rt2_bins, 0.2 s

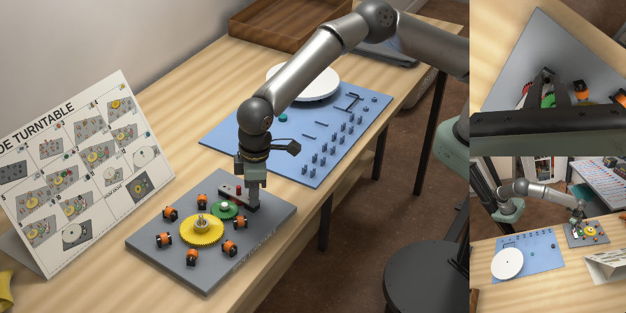R 690 -91 59, 0 0 -100, 47 88 0, 17. Base. Camera 1254 827 1003, -39 -69 -61, -87 50 -1

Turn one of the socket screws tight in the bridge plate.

0 128 128 128 129 129 204 215 128 128 128
